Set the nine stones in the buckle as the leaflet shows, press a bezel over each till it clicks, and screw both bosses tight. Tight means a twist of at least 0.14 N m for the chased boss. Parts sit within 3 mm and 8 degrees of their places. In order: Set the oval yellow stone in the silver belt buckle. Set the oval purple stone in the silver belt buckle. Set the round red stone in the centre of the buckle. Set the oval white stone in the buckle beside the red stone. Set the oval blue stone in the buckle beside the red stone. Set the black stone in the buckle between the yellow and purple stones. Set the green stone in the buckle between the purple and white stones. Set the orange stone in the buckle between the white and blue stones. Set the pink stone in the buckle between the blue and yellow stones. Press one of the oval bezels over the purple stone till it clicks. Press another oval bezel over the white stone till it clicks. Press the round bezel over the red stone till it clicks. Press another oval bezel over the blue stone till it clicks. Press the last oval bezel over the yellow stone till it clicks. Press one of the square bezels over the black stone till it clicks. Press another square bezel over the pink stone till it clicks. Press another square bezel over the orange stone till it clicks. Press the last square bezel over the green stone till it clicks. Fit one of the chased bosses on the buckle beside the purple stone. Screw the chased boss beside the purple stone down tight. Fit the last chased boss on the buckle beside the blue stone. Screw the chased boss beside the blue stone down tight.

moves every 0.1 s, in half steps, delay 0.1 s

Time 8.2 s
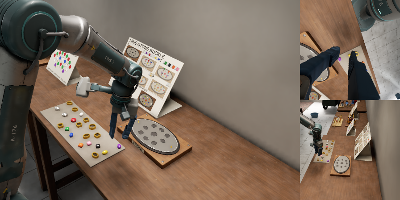C533 R471657434485599498401485495029e439540369

R445574567501474508500
R457576553501478506500
R475564531502486504500
R488548516503494502500
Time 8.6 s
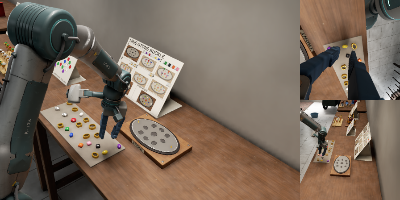C533 R460673448481598494405480477029e441548386

R496524502
hold
hold
hold
